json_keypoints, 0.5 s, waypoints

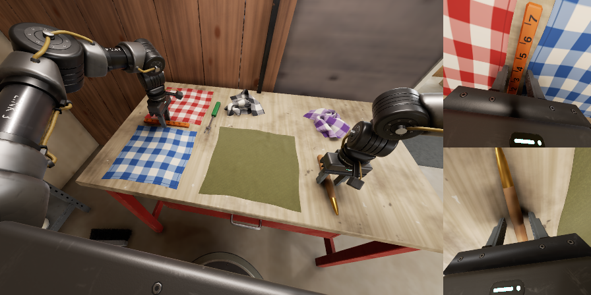R 460 -287 834, 0 0 -100, -4 100 0, 47. L 635 362 835, 0 0 -100, -100 -2 0, 36. Base. Camera 126 14 1339, 63 12 -77, 18 -98 0
{"right": {"points": [459.8, -287.0, 954.0, 461.7, -320.4, 834.0, 458.7, -253.5, 834.0]}, "left": {"points": [635.5, 361.8, 955.1, 607.2, 361.8, 835.1, 663.2, 362.9, 835.0]}, "base": [0.0, 0.0, 0.000]}

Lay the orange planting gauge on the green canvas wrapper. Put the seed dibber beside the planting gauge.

{"right": {"points": [459.3, -287.0, 953.9, 460.6, -304.0, 833.9, 459.2, -270.0, 833.9]}, "left": {"points": [635.0, 362.8, 955.1, 619.2, 362.1, 835.0, 651.2, 362.6, 835.1]}, "base": [-0.1, 0.0, 0.000]}
